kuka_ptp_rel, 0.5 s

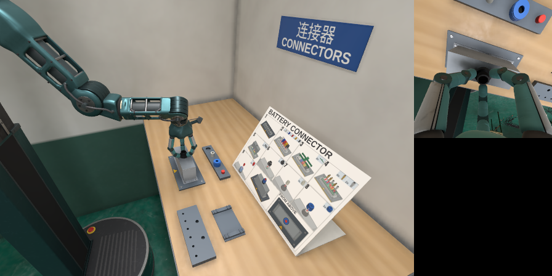R joints 11 25 62 39 -92 85, 516 -17 899, 0 -1 -100, -10 -99 1, 30, tips 0 -23 152, 20 11 152, -20 12 152. Torso joints 834. Base. Camera 465 -704 1432, 18 81 -56, 97 -23 -2

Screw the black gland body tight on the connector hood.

PTP_REL {A1 -5.56, A2 16.23, A3 -30.63, A4 -23.40, A5 -14.01, A6 -55.96}
GRIP(28.8)
SET_thumb({thumb_x 0.0, thumb_y 1.1, thumb_z 0.1})
